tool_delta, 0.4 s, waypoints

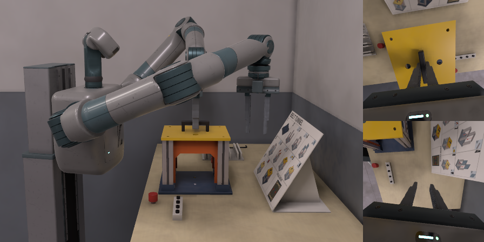R 236 302 1371, 0 100 0, 98 0 -21, 42. L 53 349 1656, 0 100 -1, -1 -1 -100, 16. Base. Camera 580, 0 20 98, 100 0 0

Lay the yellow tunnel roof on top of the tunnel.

R500500500 L500501502501499500484
